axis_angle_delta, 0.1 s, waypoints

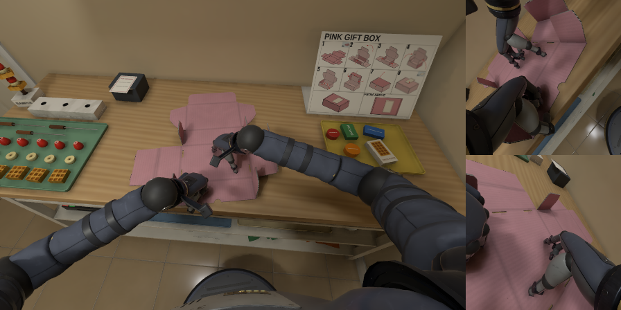R 528 -36 13, 1 0 -100, 86 51 1, 71, tips 12 -13 122, 20 104 125, 6 43 74, -10 80 121, -21 39 60. L 400 56 -5, -5 3 -100, -84 54 5, 6, tips 18 -18 107, 20 -35 72, 6 -44 74, -10 -40 66, -21 -39 60. Base. Head -8 54. Camera 117 -10 601, 58 -8 -81, -14 -99 0

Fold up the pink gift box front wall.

right position: -0.5 -0.5 -2.2; rotation: -0.39 0.92 0.08 3.7; gripper: 5.7; thumb: -0.4 0.5 0.1; index: 0.2 0.0 0.0; middle: 0.0 0.0 0.0; ring: 0.1 -0.5 0.0; little: 0.0 0.0 0.0
left position: 0.8 0.1 1.4; rotation: -0.75 -0.46 -0.47 0.3; gripper: 0.6; thumb: -0.2 -0.1 -0.1; index: -0.1 0.0 0.1; middle: 0.0 0.1 0.0; ring: 0.0 0.0 -0.1; little: 0.1 0.1 0.0
